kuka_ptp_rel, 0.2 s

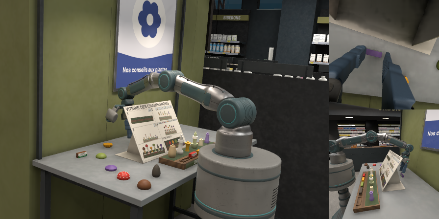R joints 19 72 41 0 81 -12, 694 -235 62, -23 8 -97, 13 99 5, 46. Torso joints 263. Base. Camera -337 1403 569, 44 -88 -17, -89 -46 7

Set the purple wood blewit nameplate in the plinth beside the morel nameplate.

PTP_REL {A1 -0.01, A2 0.27, A3 -0.14, A4 0.00, A5 -0.13, A6 0.01}
